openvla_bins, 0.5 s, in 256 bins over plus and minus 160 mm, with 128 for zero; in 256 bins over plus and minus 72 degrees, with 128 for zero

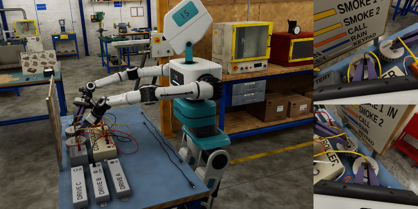R -503 118 1652, -27 89 -35, -90 -11 41, 12. L -451 164 1514, -68 67 30, 8 -34 94, 12. Base. Camera 720, -4 -94 -34

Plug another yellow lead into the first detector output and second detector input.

129 131 129 128 128 128 0 128 133 130 128 128 128 0 128 128 128
